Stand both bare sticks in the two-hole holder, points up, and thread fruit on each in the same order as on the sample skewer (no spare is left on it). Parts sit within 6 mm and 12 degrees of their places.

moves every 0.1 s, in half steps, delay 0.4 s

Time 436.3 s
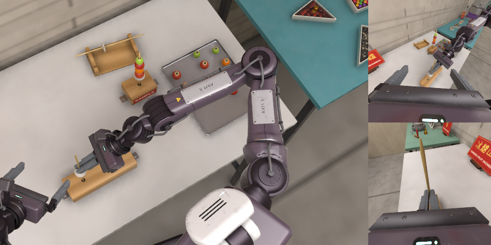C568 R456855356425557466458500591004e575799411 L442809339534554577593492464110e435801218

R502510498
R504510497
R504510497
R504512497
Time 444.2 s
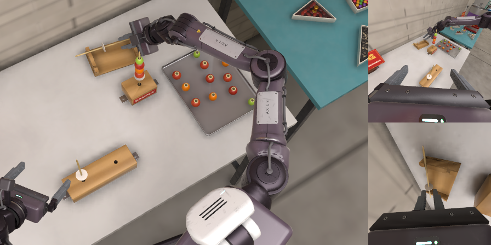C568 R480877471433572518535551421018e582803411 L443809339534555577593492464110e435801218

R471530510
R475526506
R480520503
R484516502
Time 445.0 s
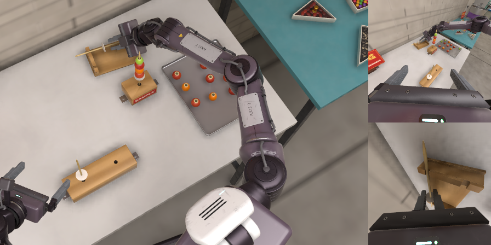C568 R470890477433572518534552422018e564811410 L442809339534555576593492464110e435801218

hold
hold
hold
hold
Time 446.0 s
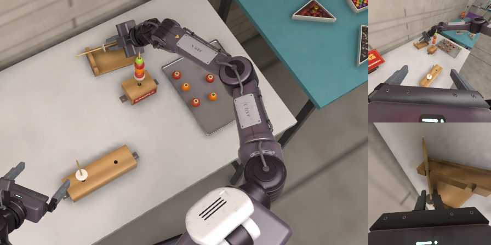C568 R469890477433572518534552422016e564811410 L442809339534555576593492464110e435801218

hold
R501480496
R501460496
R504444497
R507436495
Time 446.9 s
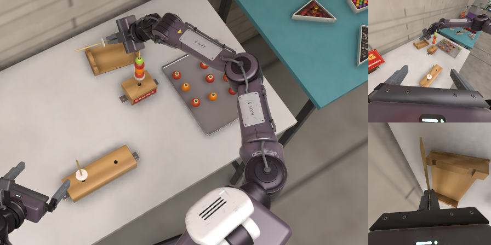C568 R470879477433572518534552422004e568806411 L442809339534555576593492464110e435801218

R517450477509488505500
R519448477515484506500
R522440471521478507500
R523434464525472509500
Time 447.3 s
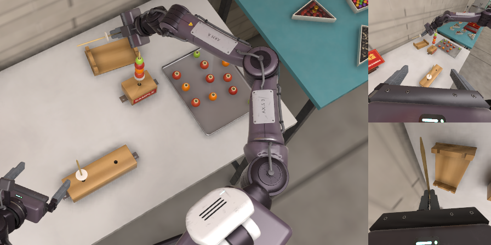C568 R474865472432571518535554423004e579799411 L443809339534554577593492464110e435801218

R525432462530470510500
R525434460532468510500
R522434457532466510500
R522436455532464512500
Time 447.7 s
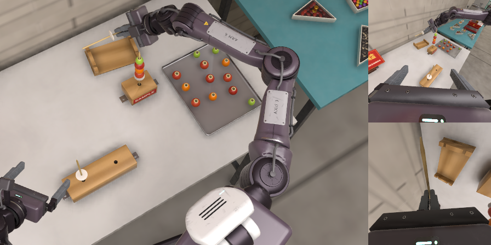C568 R478852466426565517544566439004e592796409 L442809339534555576593492464110e435801218

R522440453534462511500
R522442453534462511500
R519444451534464511500
R517448447534464511500
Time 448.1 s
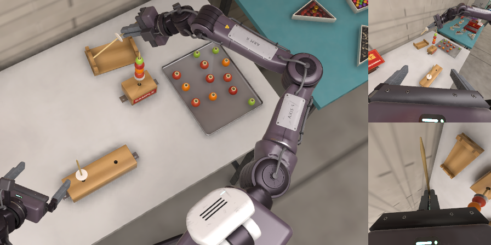C568 R484838457417555512549582470004e604797405 L442809339534555576593492464110e435801218

R517454445534464511500
R517456447534464511500
R515460447532466512500
R513464446530466510500
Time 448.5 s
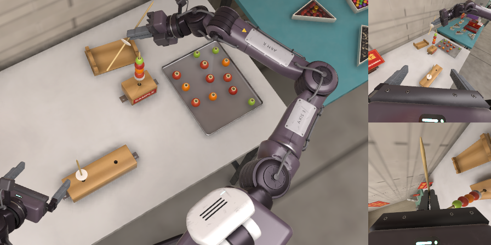C568 R488826447411546501546589507004e613798400 L443809339534555576593492464110e435801218

R512470444530468510500
R511476448527472508500
R505484467517482506500
hold
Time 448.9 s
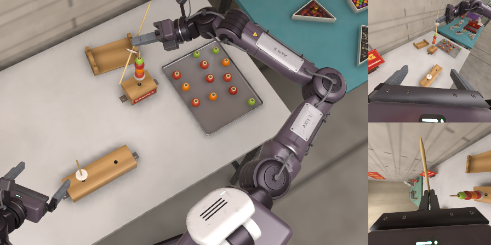C568 R491817435409539487532586540004e617800398 L443809339534555576593492464110e435801218

hold
R502500498
R503498494502498500500
R504490473511488505500
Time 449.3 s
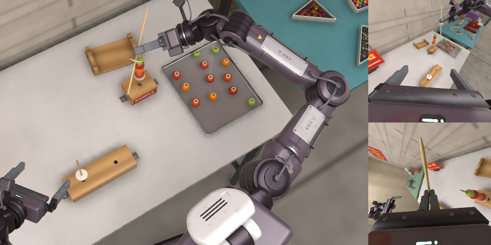C568 R492814428410538480521581555004e619800397 L443809339534555577593492464110e435801218

R506486453521478507500
R504486445527472508500
R504490443527470508500
R502496443525472509500
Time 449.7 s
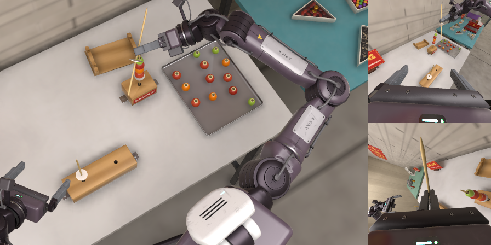C568 R493813425410537476516578561004e619800396 L443809339534555576593492464110e435801218

R500500443525474509500
R498504444525472509500
R496510442525472509500
R494516442525472509500
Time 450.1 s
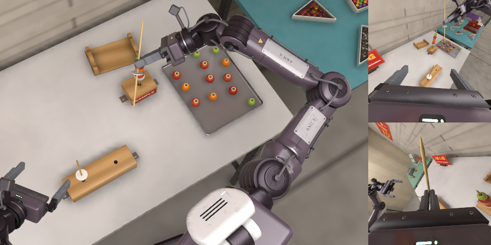C568 R493812414414537466499566575004e620800396 L442809339534555577593492464110e435801218

R492518445525472509500
R492522445525472509500
R490528445528472510500
R489534447528472510500
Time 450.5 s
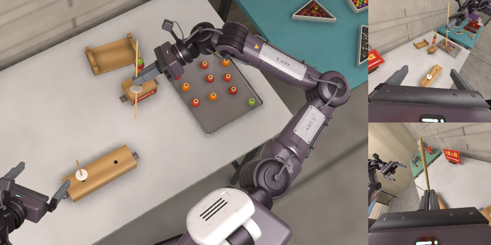C568 R492814402419540456478549584004e619800397 L442809339534555576593492464110e435801218

R487538447527472508500
R483542448527472508500e468484519
R483548450525474509500
R482548454523476509500
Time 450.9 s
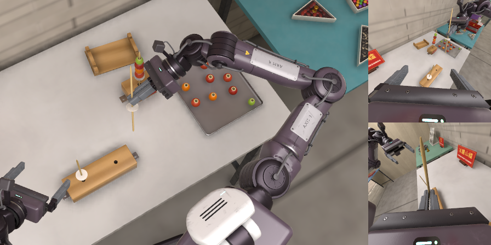C568 R490821390427544448456528585004e615799399 L442809339534555576593492464110e435801218

R484552456521478507500
R485544466517482506500
R486540472510488503500
R484546474506496501500
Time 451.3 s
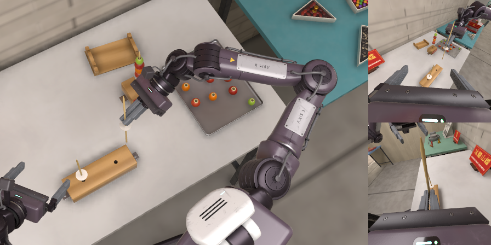C568 R485832379435551443438509578004e608796403 L442809339534555577593492464110e435801218

R484554472
R489546479
R494530489
R499514496500500500500
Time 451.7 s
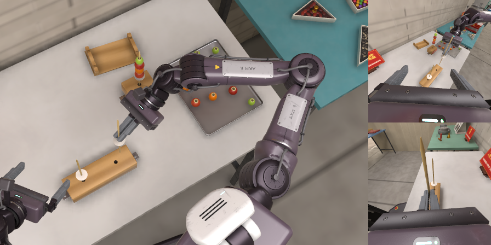C568 R481842372439554442431500572004e601796406 L442809339534555577593492464110e435801218

hold
hold
hold
R500502500
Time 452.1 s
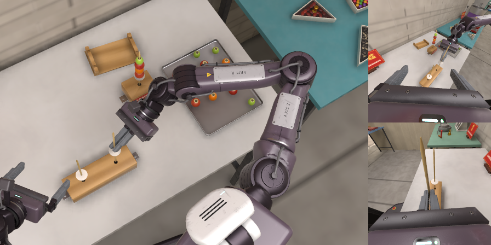C568 R479850370439554442431500572004e598797407 L442809339534555577593492464110e435801218

R500508500
R500510500
R500510502
R500510500
R502508498e492496501
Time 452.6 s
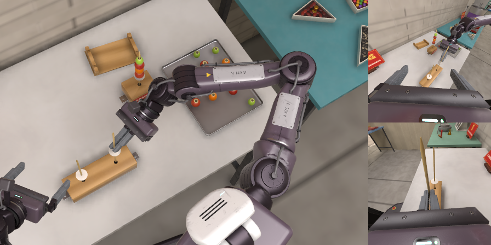C568 R479851370439554442431500572004e598797407 L442809339534555577593492464110e435801218

R502510498e490492501
R502508498e494500503
R502510500e494504503
R502512500e495500505
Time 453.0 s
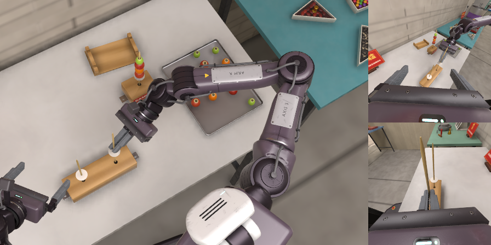C568 R479853370439554442431500572004e597797407 L442809339534555576593492464110e435801218

R502510498e492502501
R502510498e494502503
R502510500
R502508500498500500500
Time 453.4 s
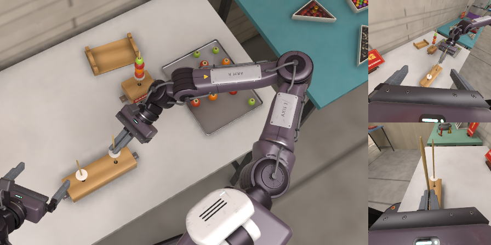C568 R479856370439554442431500572004e597797408 L442809339534554577593492464110e435801218

R502510498
R502510498
R502510498
R502510498
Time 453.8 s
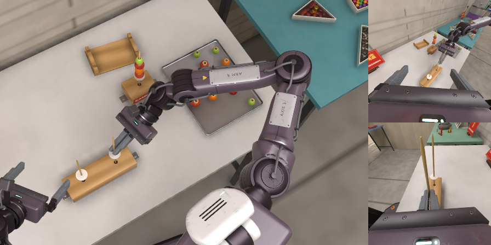C568 R479858370439554442431500572004e596797408 L442809339534554577593492464110e435801218

R502510498
R502510498
R502510498
R502510498
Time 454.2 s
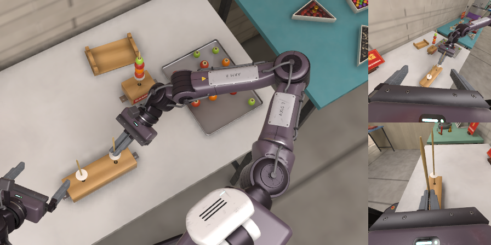C568 R479861370439554442431500572004e595798408 L442809339534555577593492464110e435801218

R500508498
hold
hold
R502500500500500500527
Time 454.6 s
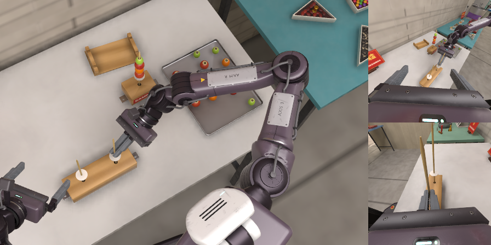C568 R479863370439554442431500572004e595799408 L442809339534555577593492464110e435801218

hold
hold
hold
hold
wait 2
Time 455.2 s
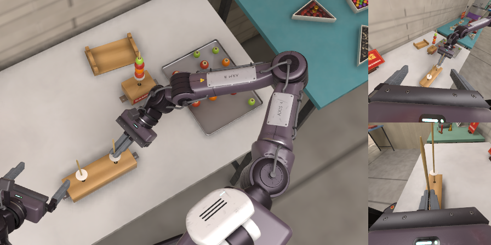C568 R479863370439554441431500572005e595799408 L442809339534555577593492464110e435801218

hold
hold
R511496509
R525492519
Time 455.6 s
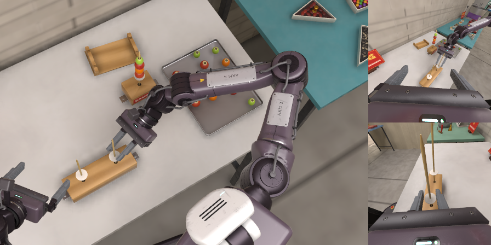C568 R479864370439554442431500572031e595799408 L442809339534555577593492464110e435801218

R538488527502502500500
R547484532502504500500
R552480525502506498500
R551480515504508497500
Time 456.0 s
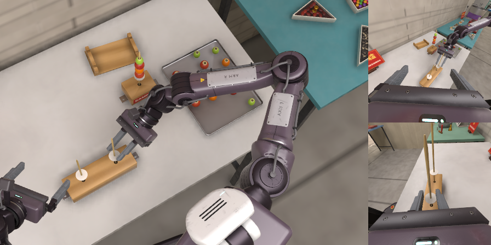C568 R480863372439554442431500572031e597799407 L442809339534554577593492464110e435801218

R537484507504506497500
R521490503502504498500
R508496501
hold
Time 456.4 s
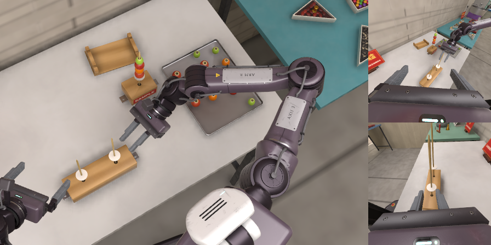C568 R492859378437556446435500576031e610800402 L443809339534555577593492464110e435801218

R502498498
hold
B499500500
B492502500
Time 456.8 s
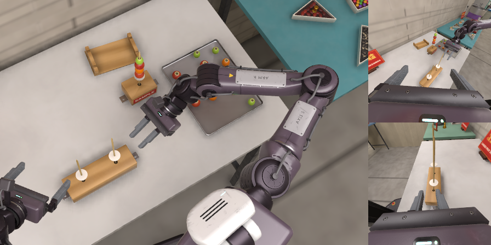C568 R495858379437557448436500577031e613801400 L442809339534555577593492464110e435801218

B479506500
B465510500
B454513500
B447515500
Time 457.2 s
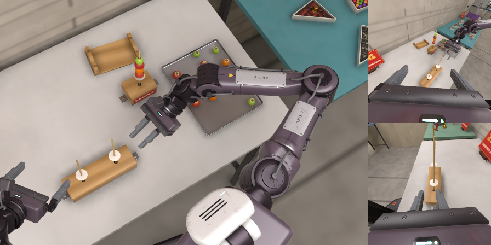C568 R495858379437557447436500577031e614801399 L443809339534555576593492464110e436801217

B446516500
B450514499
B458512499
B470508500
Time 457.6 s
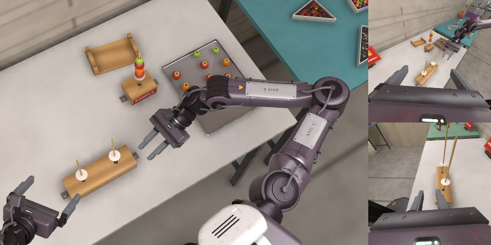C568 R506858364437557447436500577031e627801383 L453809325534555577593492464110e448801200

B485504500
hold
hold
hold
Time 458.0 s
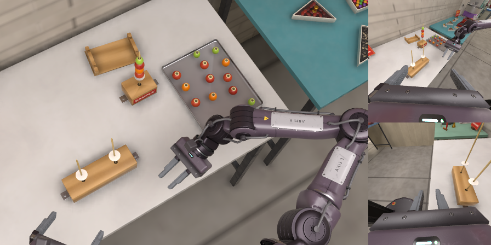C568 R519858346437557448436499577031e637800367 L466809306534554577593492464110e459801185

hold
hold
hold
hold
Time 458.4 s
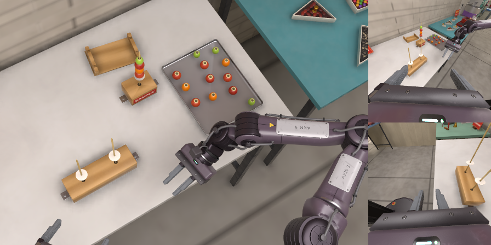C568 R519858346437557447436500577031e638800367 L466810307535555576593492464110e459801185

hold
hold
hold
R491504511500500500514
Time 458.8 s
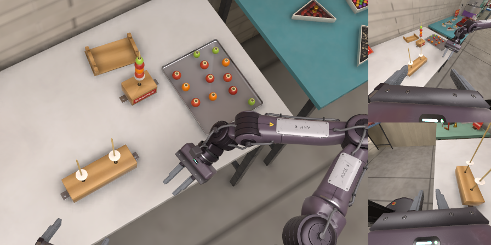C568 R520858345437557448436499577031e638801366 L467809305534554577593492464110e460801184

R480510531
R465520553
R456528573
R453530583
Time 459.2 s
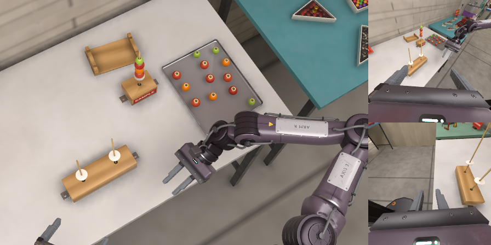C568 R519858346437557448436500577031e637800367 L467809305534555576593492464110e460801184

R454530587
R460532588
R466532590
R472528589
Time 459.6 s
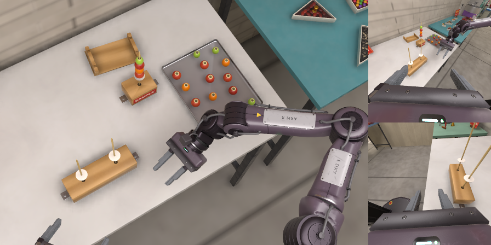C568 R511863359437557447436500577045e624799373 L467809306534555576593492464110e460801184

R479526584
R489526580
R495524577
R504520572
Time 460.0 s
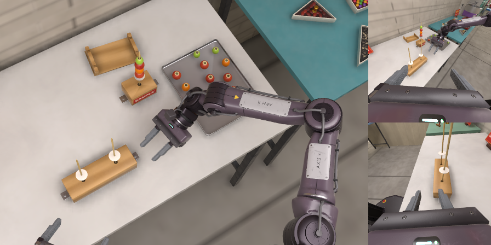C568 R502871379437557447436500576045e608800377 L467809306534555576593492464110e460801184

R509516565502502500500
R511512553502508500500
R514510540500514500500
R518508540500522502500
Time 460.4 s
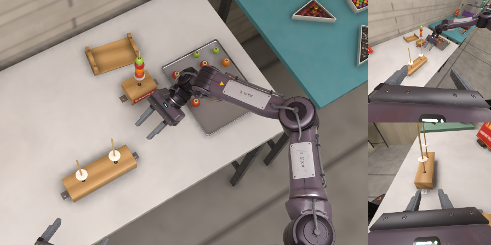C568 R500877398437557447436500577045e595804377 L467809306534555576593492464110e460801184

R522510543500528500500
R526508543500532500500
R530506540502534500500
R534504538502536500500
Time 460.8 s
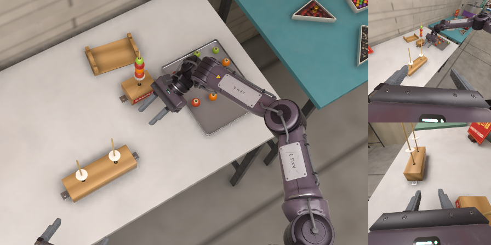C568 R502880409433557452441500581045e594807377 L467809306534555576593492464110e460801184

R535502534500536500500
R538502529500536500500
R538500527500536500500
R538500525500538500500
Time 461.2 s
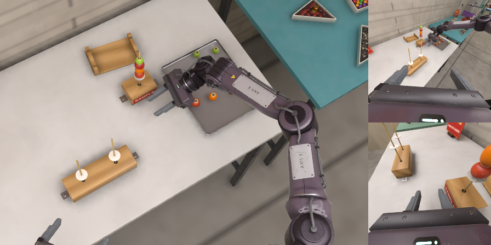C568 R508882419424557470463500593045e606809377 L467809306534555576593492464110e460801184

R539498521500538500500
R541498519500536502500
R541498519500536502500
R541498517500538500500
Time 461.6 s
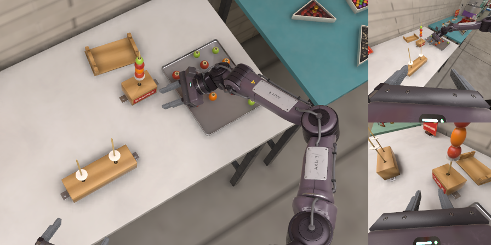C568 R516883426418557493491500600045e620809374 L467809306534555576593492464110e460801184

R542496514500538500500
R544498510500536500500
R546498510500536500500
R546496510500536500500
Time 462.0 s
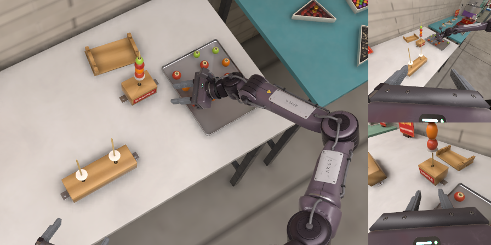C568 R525883431419557516520500598045e631807370 L467809306534555576593492464110e460801184

R548496510500536500500
R549496507500536500500
R551496505500538498500
R553494505500538500500
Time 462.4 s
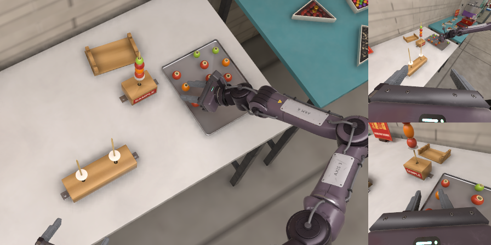C568 R535883434427557538547500588045e639804365 L467809306534555576593492464110e460801184

R557494504502536500500
R561496504500536500500
R561496502500534500500
R554496499500526500500
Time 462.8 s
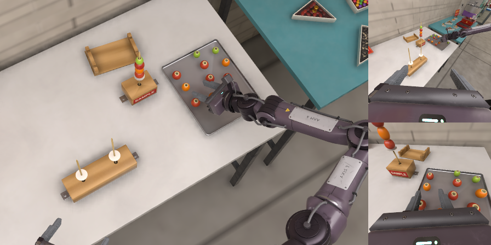C568 R546882436441557557570500571045e644802362 L467809306534555576593492464110e460801184

R550496495500518500500e518496485
R556496494e525492478
R560496496e527488474
R548500497
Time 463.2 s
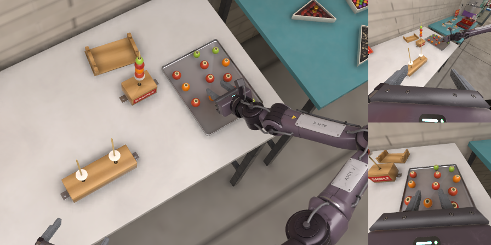C568 R560881437458557571586501550045e648799359 L467809306534555576593492464110e460801184

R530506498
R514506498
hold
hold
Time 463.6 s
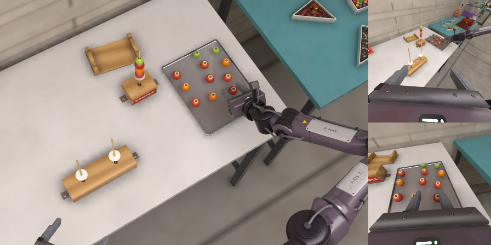C568 R572881436463557573589501545045e654797353 L467809306534555576593492464110e460801184

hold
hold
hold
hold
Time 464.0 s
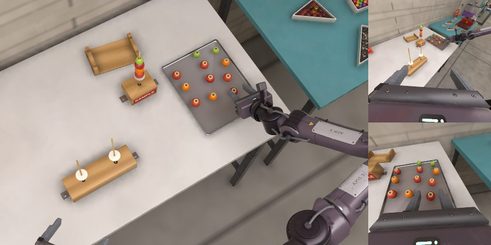C568 R575882436462557573589501546045e654796353 L467809306534555576593492464110e460801184

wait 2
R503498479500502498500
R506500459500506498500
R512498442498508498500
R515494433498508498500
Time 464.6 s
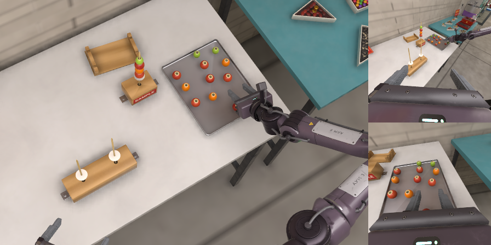C568 R575882436462557573589500545045e654796353 L467809306534555576593492464110e460801184

R513494448500508500500
R508496469500504500500
R502500486
hold
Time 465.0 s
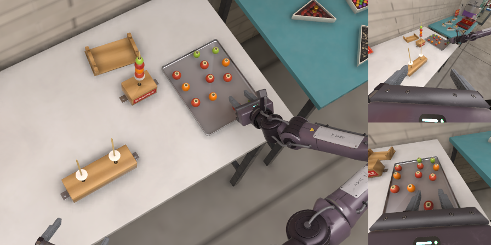C568 R577882427467559574591500541045e657793349 L467809306534555576593492464110e460801184

hold
hold
hold
R498508502
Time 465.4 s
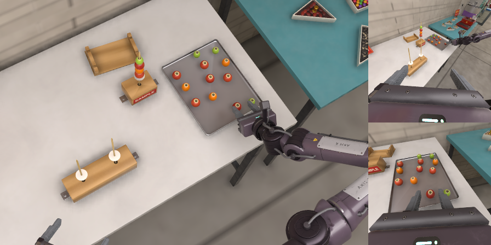C568 R578882421469559575592500539045e658793348 L467809306534555576593492464110e460801184

R497518508
R496524513
R494526513
R496526513
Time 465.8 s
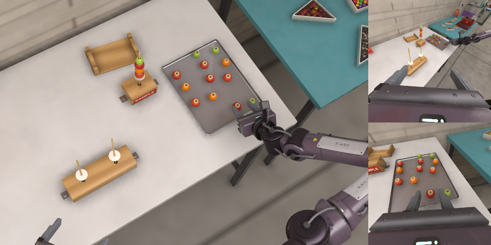C568 R577883422469559575592500539045e657793348 L467809305534555576593492464110e460801184

R496526513500500502497
R495520509500500502496
R497514505
R500506502
